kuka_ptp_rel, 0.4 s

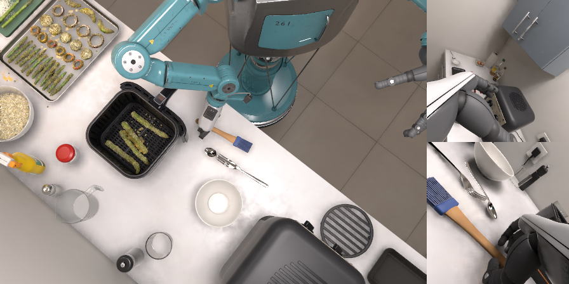R joints 90 56 -122 136 33 -93 124, 361 -290 7, -6 -9 -99, 82 -57 0, 16, tips 17 25 107, 17 68 108, 6 43 74. L joints 99 35 -41 118 60 -92 139, 484 81 520, 45 -86 -26, -82 -51 25, 96, tips 15 12 123, 21 -106 124, 4 -106 125. Torso joints 362. Camera 639 -305 1221, -18 2 -98, 10 99 0

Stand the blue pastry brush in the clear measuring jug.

R: PTP_REL {A1 0.50, A2 -0.63, A3 -1.60, A4 -0.90, A5 -0.41, A6 1.12, A7 0.77}
R: GRIP(15.8)
